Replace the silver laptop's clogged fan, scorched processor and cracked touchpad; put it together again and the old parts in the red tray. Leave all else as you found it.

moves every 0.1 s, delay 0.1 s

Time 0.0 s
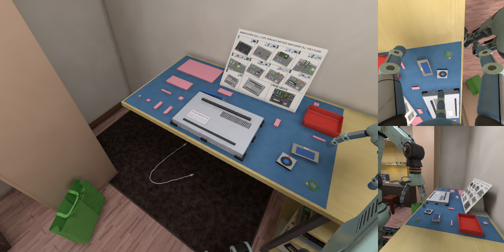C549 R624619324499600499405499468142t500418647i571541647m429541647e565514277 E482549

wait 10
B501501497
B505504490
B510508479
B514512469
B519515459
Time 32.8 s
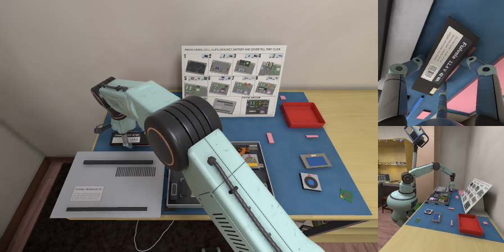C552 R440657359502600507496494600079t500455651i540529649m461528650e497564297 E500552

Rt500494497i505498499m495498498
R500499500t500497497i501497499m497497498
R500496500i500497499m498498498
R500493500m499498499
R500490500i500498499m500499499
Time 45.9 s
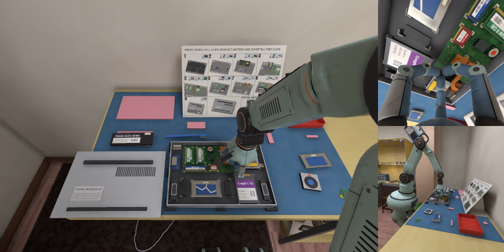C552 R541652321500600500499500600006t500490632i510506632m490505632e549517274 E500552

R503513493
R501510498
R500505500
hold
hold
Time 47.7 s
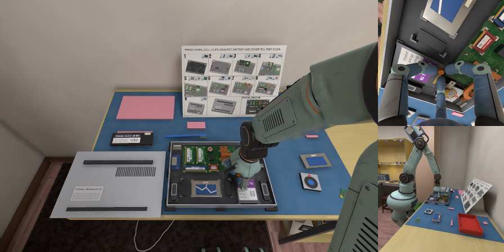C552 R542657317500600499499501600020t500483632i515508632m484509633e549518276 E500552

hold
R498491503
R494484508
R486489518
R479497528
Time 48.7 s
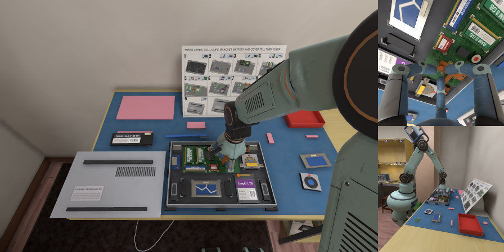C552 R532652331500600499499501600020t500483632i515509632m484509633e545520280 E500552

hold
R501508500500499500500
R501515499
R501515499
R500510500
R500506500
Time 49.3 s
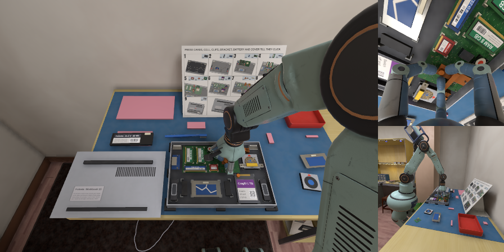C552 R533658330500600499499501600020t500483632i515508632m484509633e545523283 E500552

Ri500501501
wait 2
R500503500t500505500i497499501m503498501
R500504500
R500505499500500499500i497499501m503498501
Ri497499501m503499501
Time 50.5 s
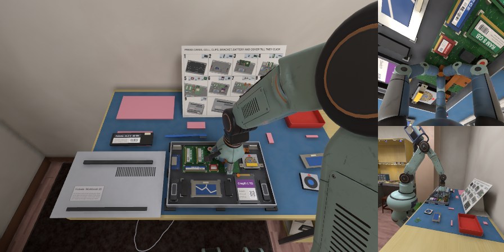C552 R533658331501600500499500600008t500488631i511506630m491506630e544523284 E500552

Rt500517487i480488482m519489482
Rt500516488i480488483
hold
R500503500499500500500
R500503500496500500500
R500503500493500500500
R500503500492500500500
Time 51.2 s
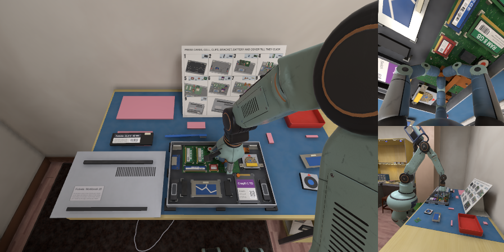C552 R533658331501600496499504600007t500489631i510506629m491505630e544524286 E500552

R500503500492500500500
R500503500492500500500
R500503499492500500500
R500503499494500500500
Rt500516487i480489484m519490484
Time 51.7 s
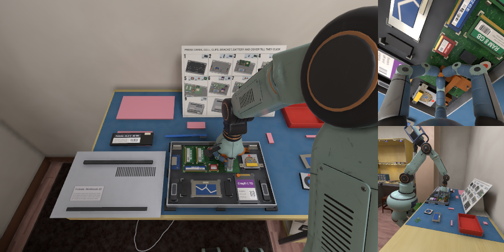C552 R533658330500599483499517598006t500489631i510506629m490505629e544527290 E500552

hold
hold
Rt500508494i489494493m511495493
Rt500499500i499500500m501500500
Rt500498500i502501500m498501500
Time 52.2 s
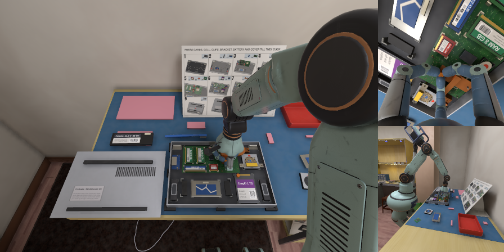C552 R533658330500598482499518598007t500488632i510506629m490505630e544527290 E500552

Rt500497499i503502500m497502500
Rt500498499
hold
Ri503502502m497502502
Ri503502503
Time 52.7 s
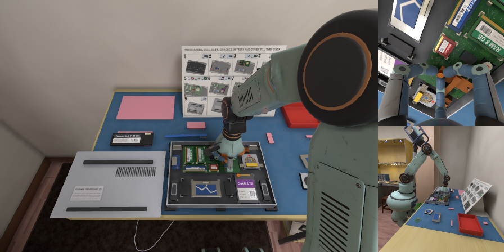C552 R533658330500598482499518598011t500485631i511507628m489505628e544528290 E500552

R500500500500500500500i504502503m497502503
R500498500502500500500i504502503m497502503
R500495499505500500500i504502503m497502503
R500491499508500500500
R500489499509500500500t500498501i499500501
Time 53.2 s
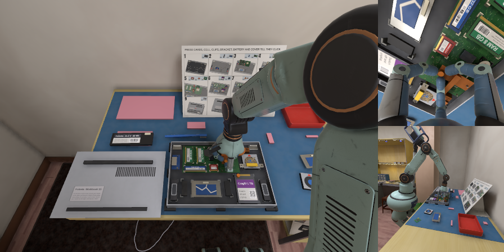C552 R533656330500599489499511599017t500485631i516509631m486508631e545524286 E500552

R500488500510500500500i499500501
R500491500508500500500t500498501m499501501
Ri500500501
Rt500499501
Ri501500501
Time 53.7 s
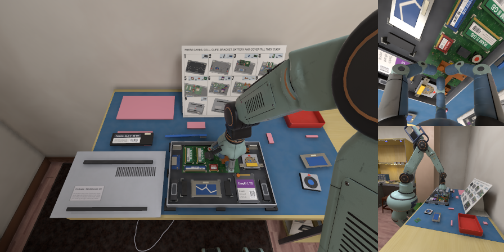C552 R533653330500600499499501600019t500483632i515509632m485508632e545520280 E500552

hold
R500502500
R500508500500500499500
R500511500
R500510500
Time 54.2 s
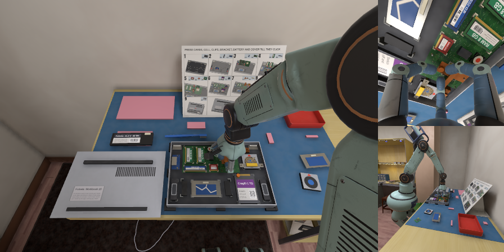C552 R533655330501600499499501600020t500482633i516509633m485508632e545521281 E500552

R500506501
hold
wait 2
Rt500505500i495498500m504498501
hold
Rt500505500i495497500m504498500
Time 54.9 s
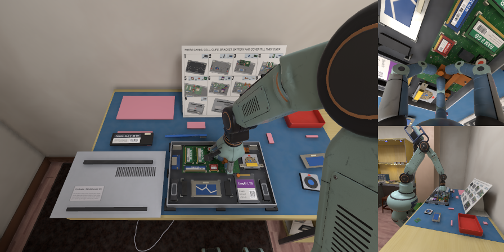C552 R533657331501600499499501600018t500483633i515508633m485508632e544523283 E500552

Rt500504500i495497500m505497500
Rt500499500i500499500m505497500
Rt500501499i498498498m502499499
Rt500504497i494496495m505497495
Rt500507495i491495493m507496493
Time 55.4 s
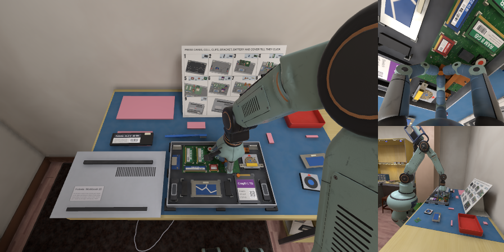C552 R533657331501600499499501600009t500487633i511506633m490505633e544523283 E500552

Rt500506496i492496494
Rm506497496
Ri493496495
hold
hold
R500497500
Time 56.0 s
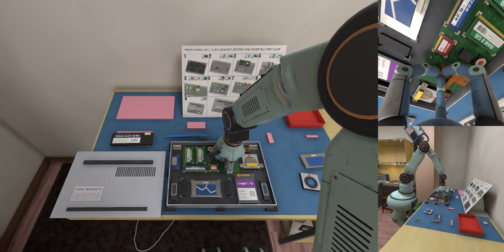C552 R533657331501600499499501600007t500488632i510506632m491505632e544523283 E500552

R500495500
R500493500
R500493500
hold
hold
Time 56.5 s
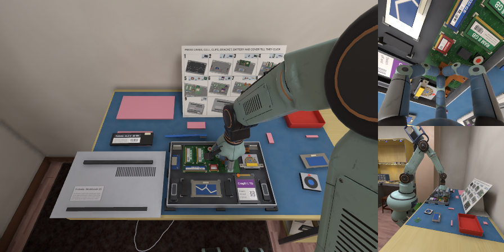C552 R533654331501600499499501600007t500488632i510506632m490505632e545521281 E500552

hold
R509497493
R520494484
R532495474
R539500469
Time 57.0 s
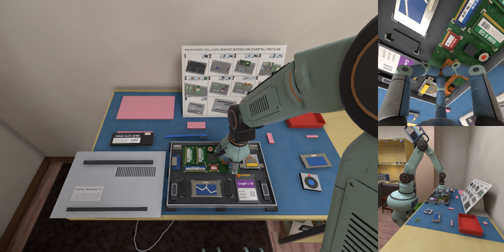C552 R539653326501600499498501600007t500488632i510506632m490505632e548518276 E500552

R533506474500500500500i493495495m507497495
R522511483t500506497i492494494m508496494
R510512492t500505497i493495495m507496495
R503511498m506497495
R500507500
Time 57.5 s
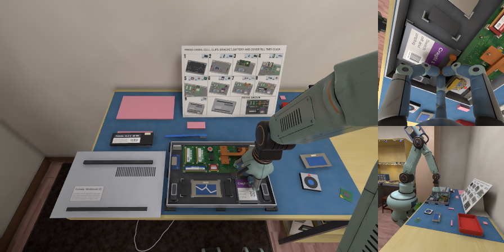C552 R551657316500600500498500600007t500488632i510506632m491505632e552518276 E500552

R500502500
Rm507496495
Rt500505497i492494494m508496494
Rt500503499i495496497m505497497
Rt500501500i498499499m502499499
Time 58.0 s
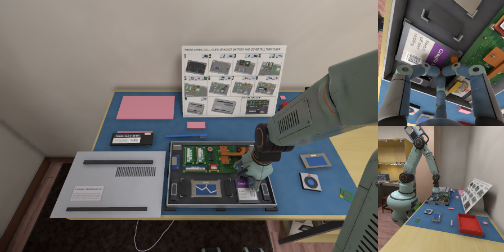C552 R551658316501600500498500600007t500489631i510506632m490505632e552518276 E500552

R500500500t500499500i501501500m499501500
Rt500497500i503502500m497502500
Rt500495500i504502500m496503500
hold
Ri503501500m497502500
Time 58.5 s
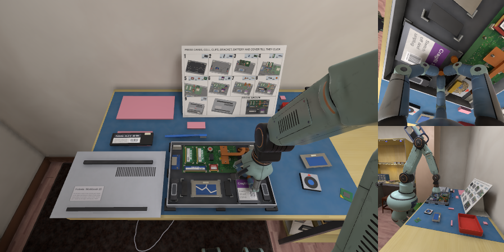C552 R551658316501600499498501600014t500485632i513508633m487508632e552518276 E500552

Rt500498501i502501500
hold
hold
R500499500
Rm499500501
hold
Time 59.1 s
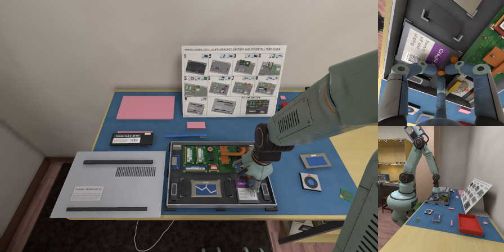C552 R551657316501600500498500600020t500482633i516509633m485509632e552518276 E500552

hold
R501491502t500495500i504502500m496502500
R503483507
R507485519i503502500
R511492529t500499500
R511500527
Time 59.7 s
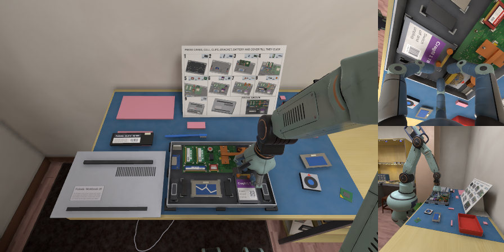C552 R553652322501600500498500600028t500477633i519511633m481511633e553517275 E500552

R508505519
R503504509
R501501503
hold
hold
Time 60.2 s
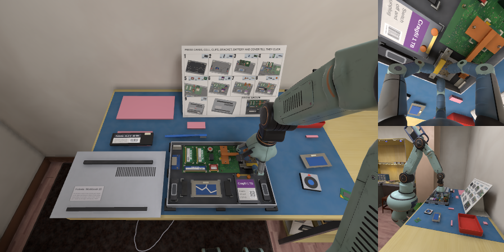C552 R556653329501600499498501600029t500477633i519511633m481511633e554519279 E500552

R500507500
R500513500
R500513500
R500510500
R500505500
